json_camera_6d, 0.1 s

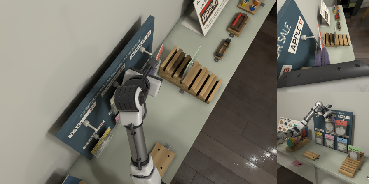R 42 -68 864, 30 -38 87, 92 36 -16, 1. Base. Camera 1162, 0 -37 -93
{"arm": {"position": [0.042, -0.068, 0.864], "rotation": [0.254, -0.852, -0.458, 0.919, 0.360, -0.161], "gripper": 0.001}, "base": [0.000, 0.000, 0.000]}

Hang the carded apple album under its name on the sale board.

{"arm": {"position": [0.036, -0.072, 0.866], "rotation": [0.254, -0.851, -0.459, 0.921, 0.358, -0.156], "gripper": 0.000}, "base": [0.000, 0.000, 0.000]}
